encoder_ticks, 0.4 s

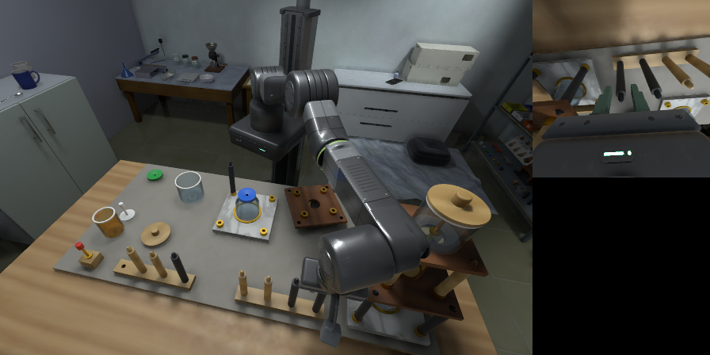R joints -47 79 13 6 101 25, 583 504 141, -22 -9 -97, 38 -92 0, 35. Torso joints 473. Base. Camera 837 521 655, -62 -41 -67, -57 82 2
1510,2943,2197,2114,3192,2334,35,473,0,0,2048

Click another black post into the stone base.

1510,2970,2213,2114,3149,2330,35,473,0,0,2048
